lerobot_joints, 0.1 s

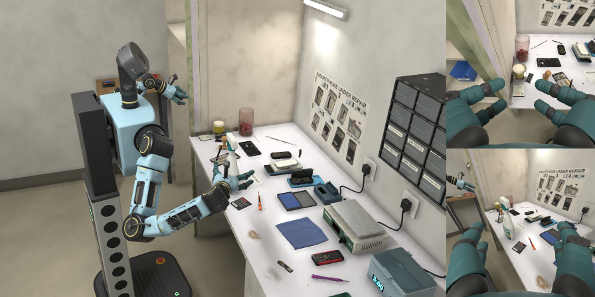R joints -32 24 71 126 125 -90 37, 298 -375 292, 66 73 -20, 74 -67 -2, 112, tips 19 -66 131, 19 66 131, -19 66 131, -19 -66 131. L joints -27 41 51 137 -113 70 -92, 432 406 254, 83 -12 -55, -14 -99 -1, 39, tips 19 27 111, 19 -29 113, -19 -29 113, -19 29 113. Torso joints 653. Base. Camera -267 -1425 1087, 39 77 -50, 90 -45 0
{"right_j1.pos": -32.2, "right_j2.pos": 24.2, "right_j3.pos": 71.2, "right_j4.pos": 126.2, "right_j5.pos": 125.1, "right_j6.pos": -90.2, "right_j7.pos": 37.4, "right_grip.pos": 100, "right_thumb_x.pos": 18.6, "right_thumb_y.pos": -65.8, "right_thumb_z.pos": 131.2, "right_index_x.pos": 18.6, "right_index_y.pos": 65.7, "right_index_z.pos": 131.2, "right_middle_x.pos": -18.6, "right_middle_y.pos": 65.7, "right_middle_z.pos": 131.2, "right_ring_x.pos": -18.6, "right_ring_y.pos": -65.7, "right_ring_z.pos": 131.2, "left_j1.pos": -27.2, "left_j2.pos": 41.1, "left_j3.pos": 50.5, "left_j4.pos": 137.1, "left_j5.pos": -113.4, "left_j6.pos": 70.4, "left_j7.pos": -92.1, "left_grip.pos": 35, "left_thumb_x.pos": 18.6, "left_thumb_y.pos": 26.5, "left_thumb_z.pos": 111.2, "left_index_x.pos": 18.6, "left_index_y.pos": -28.7, "left_index_z.pos": 113.4, "left_middle_x.pos": -18.6, "left_middle_y.pos": -28.8, "left_middle_z.pos": 113.4, "left_ring_x.pos": -18.6, "left_ring_y.pos": 28.7, "left_ring_z.pos": 113.4, "t1.pos": 653.2, "forward.pos": 0.0, "left.pos": 0.0, "turn_left.pos": 0.0}

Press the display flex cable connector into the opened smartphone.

{"right_j1.pos": -32.2, "right_j2.pos": 24.2, "right_j3.pos": 71.2, "right_j4.pos": 126.2, "right_j5.pos": 125.1, "right_j6.pos": -90.2, "right_j7.pos": 37.4, "right_grip.pos": 100, "right_thumb_x.pos": 18.6, "right_thumb_y.pos": -65.8, "right_thumb_z.pos": 131.2, "right_index_x.pos": 18.6, "right_index_y.pos": 65.7, "right_index_z.pos": 131.2, "right_middle_x.pos": -18.6, "right_middle_y.pos": 65.7, "right_middle_z.pos": 131.2, "right_ring_x.pos": -18.6, "right_ring_y.pos": -65.7, "right_ring_z.pos": 131.2, "left_j1.pos": -27.2, "left_j2.pos": 41.1, "left_j3.pos": 50.5, "left_j4.pos": 137.1, "left_j5.pos": -113.4, "left_j6.pos": 70.4, "left_j7.pos": -92.1, "left_grip.pos": 29, "left_thumb_x.pos": 18.6, "left_thumb_y.pos": 21.6, "left_thumb_z.pos": 109.2, "left_index_x.pos": 18.6, "left_index_y.pos": -25.7, "left_index_z.pos": 110.4, "left_middle_x.pos": -18.6, "left_middle_y.pos": -25.8, "left_middle_z.pos": 110.3, "left_ring_x.pos": -18.6, "left_ring_y.pos": 25.7, "left_ring_z.pos": 110.4, "t1.pos": 653.2, "forward.pos": 0.0, "left.pos": 0.0, "turn_left.pos": 0.0}
